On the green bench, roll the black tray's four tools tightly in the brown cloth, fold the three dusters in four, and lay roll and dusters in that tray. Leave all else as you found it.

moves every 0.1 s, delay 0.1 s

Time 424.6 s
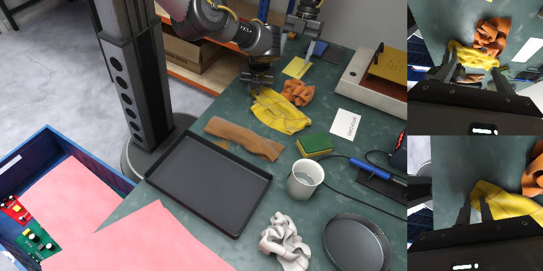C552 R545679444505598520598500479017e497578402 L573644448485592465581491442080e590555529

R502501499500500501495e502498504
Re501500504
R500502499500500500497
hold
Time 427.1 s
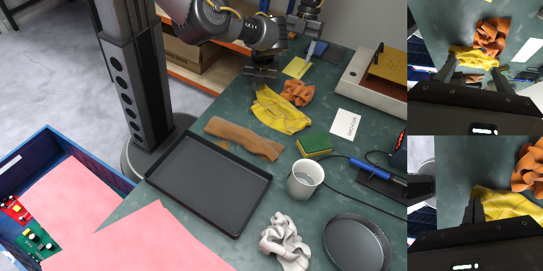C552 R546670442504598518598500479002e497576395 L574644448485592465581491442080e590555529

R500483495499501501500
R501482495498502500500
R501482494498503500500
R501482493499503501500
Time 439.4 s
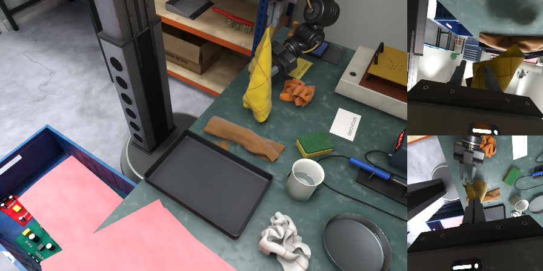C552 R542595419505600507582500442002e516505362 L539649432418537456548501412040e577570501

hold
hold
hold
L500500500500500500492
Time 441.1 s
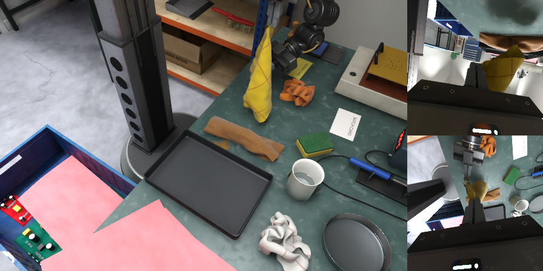C552 R542595419505600507582500442002e516505362 L539649432418537456548501412002e577570501

hold
hold
hold
hold
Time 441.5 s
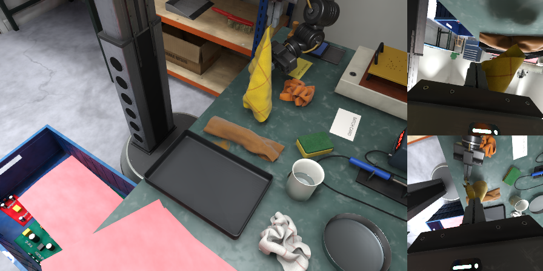C552 R542595419505600507582500442002e516505362 L539649432418537456548501412002e577570501

hold
hold
hold
hold
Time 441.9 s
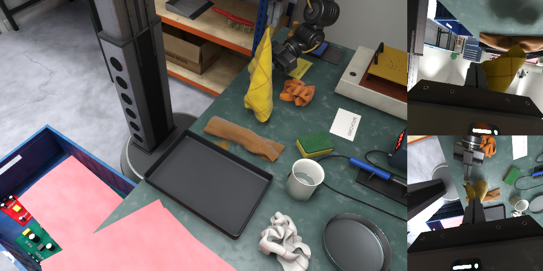C552 R542595419505600507582500442002e516505362 L539649432418537456548501412002e577570501

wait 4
R497501499 L503494504502499497500
R494502498501500500500 L506488508504497493500
R493503498 L508485510505496491500
R493503499501500499500 L507485510506496492500
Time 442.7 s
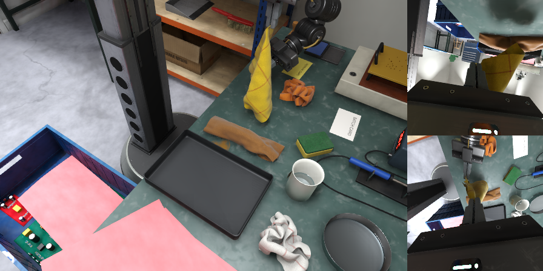C552 R541596418505600508582500443002e515506360 L540646434423545455550501414002e581567511

R493503499502500499500 L507486510506497492500
R493503498502501499500 L506487510505497492500
R493504498502501499500 L506487509505496492500
R492504500501500499500 L505487510506496493500
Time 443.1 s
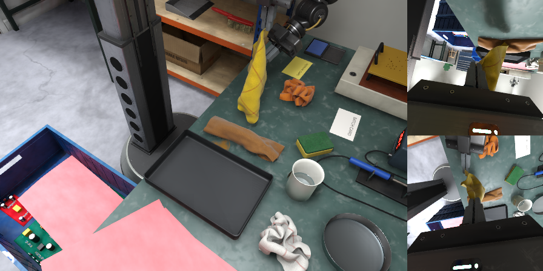C552 R538597418507599510581500442002e513508357 L543640438431557455555501416002e585562522

R492504500501500499500 L505488510506497492500
R493504500501500499500 L505489511506497492500e509486513
R493504500501500499500 L505489510506497492500
R492504500502500499500 L504489509506496492500
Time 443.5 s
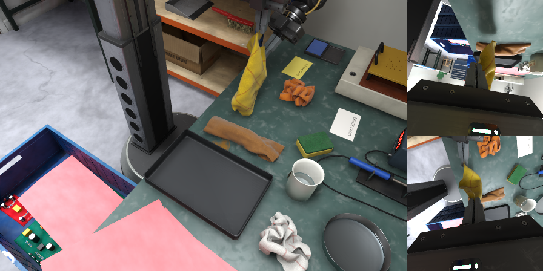C552 R535599418509599512582500442002e511511355 L546635442441569458560501420002e589557527

R492504501 L504490508506496492500
R492505501501500499500 L503490508506497492500
R492505502502500499500 L503491510506497493500
R492505502503500498500 L503491510507496493500
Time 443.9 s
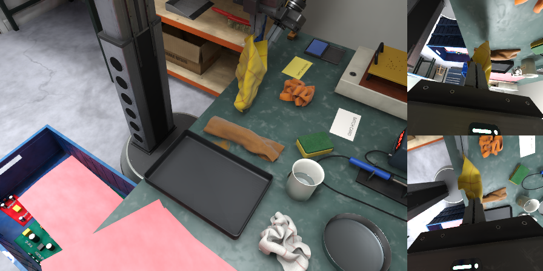C552 R532601418510598514582500442002e510514353 L548630446452579461564501423002e591553530

R492505502503500498500 L502492510507496493500
R491505502502500498500 L501492510507497493500
R491505503502500498500 L500491510508497494500
R491505504503500498500 L499492511508496494500
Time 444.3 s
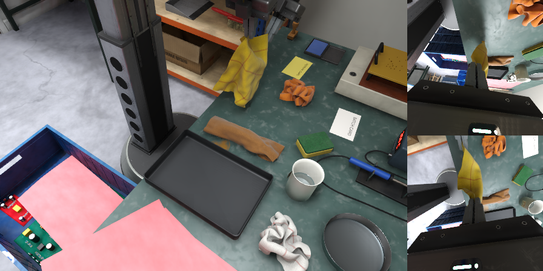C552 R528603419513598518582500442002e507517350 L549627451463587467568501427002e593549529

R491506504503500499500 L499492512508496493500
R490506503503500499500 L498493512508497494500
R490507504503500498500 L497492512508497494500
R490507505502500498500 L496493512508496494500
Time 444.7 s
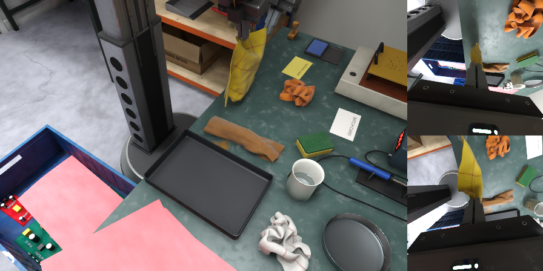C552 R525606421515597521582500442002e505521348 L548624455472593475572502430002e594547526

R490506504502500498500e496508498 L496493512507496493500
R489507505503501498500e494509496 L496493513507497493500e507486474
R489507505503500498500e493512496 L495493513508497493500e508480468
R490507505502500499500 L495494512508496494500e506479464
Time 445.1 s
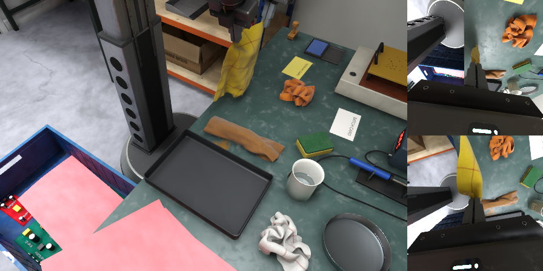C552 R520609424518595525581500442002e502527347 L547620461484598484576502435002e597541515

R489508505503500499500 L494494512508496494500e503480460
R488508506503500498500 L494494513508497494500e501480457
R488508507503500498500 L493494514508497493500e498479452
R490507506502500498500 L493495513507496494500e494481454
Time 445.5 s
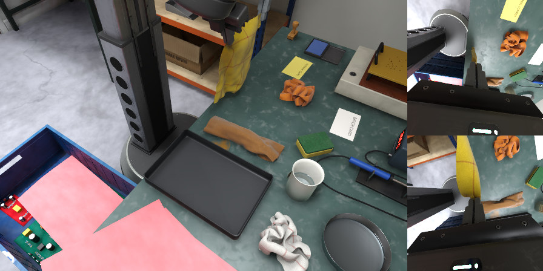C552 R516612426520594529582500442002e499531346 L544618466493600493579501439002e598534502

R493504504 L496497507505497496500e495488469
hold
L500500501
hold
